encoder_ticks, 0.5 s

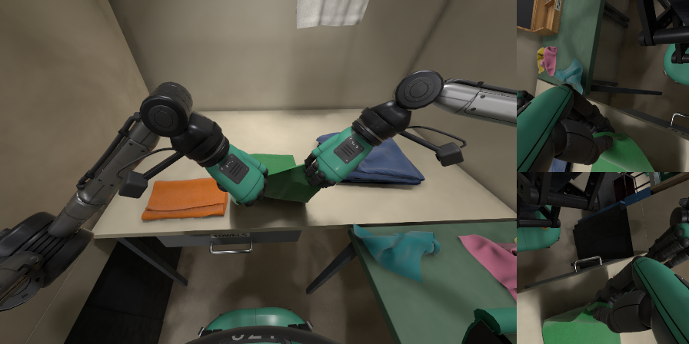R joints 115 72 -105 125 119 -67 -86, 379 -167 1040, 40 4 -92, -56 80 -21, 0, tips 12 41 125, 21 51 126, 4 52 126, -13 48 122, -27 50 110. L joints 53 29 -42 128 79 -98 -54, 342 15 1039, 40 -4 -92, 57 80 21, 0, tips 13 -40 124, 21 -50 125, 2 -49 126, -13 -49 123, -28 -51 110. Torso joints 289. Base. Head -3 41. Camera 119 -4 1345, 70 -4 -72, -5 -100 0
3351,2866,853,3468,3397,1288,1065,0,12,41,125,21,51,126,4,52,126,-13,48,122,-27,50,110,2648,2381,1567,3503,2948,928,1430,0,13,-40,124,21,-50,125,2,-49,126,-13,-49,123,-28,-51,110,289,0,0,2048,2016,2517

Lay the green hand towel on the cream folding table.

3309,2833,838,3428,3402,1296,1057,0,19,75,108,19,30,117,5,42,121,-11,43,119,-27,48,109,2616,2390,1559,3453,2955,945,1388,0,19,-71,108,19,-32,116,5,-38,120,-12,-47,122,-27,-48,109,289,0,0,2048,2016,2516
